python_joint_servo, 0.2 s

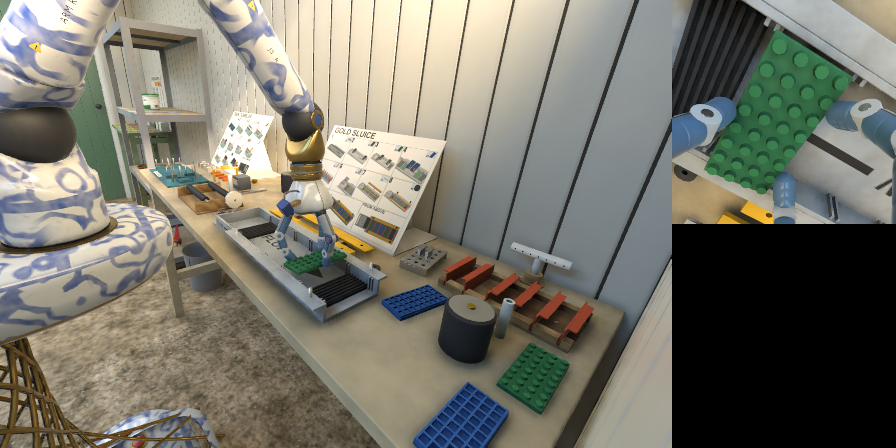R joints 55 36 36 116 -45 39 -78, 429 -214 60, 0 -13 -99, 0 99 -13, 67, tips 0 -45 147, 35 20 146, -34 20 146. Torso joints 579. Base. Camera 107 -655 348, 60 70 -38, 77 -64 4
arm.servo_j([0.965, 0.629, 0.622, 2.027, -0.793, 0.682, -1.364])
arm.gripper.move(0.067)
arm.move_thumb(0.000, -0.045, 0.147)
arm.move_index(0.035, 0.020, 0.146)
arm.move_middle(-0.034, 0.020, 0.146)
torso.move(0.579)
base.move(0.000, 0.000, 0.000)

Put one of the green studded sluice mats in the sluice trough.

arm.servo_j([0.961, 0.631, 0.616, 2.030, -0.799, 0.675, -1.358])
arm.gripper.move(0.052)
arm.move_thumb(0.000, -0.034, 0.145)
arm.move_index(0.031, 0.013, 0.145)
arm.move_middle(-0.032, 0.014, 0.145)
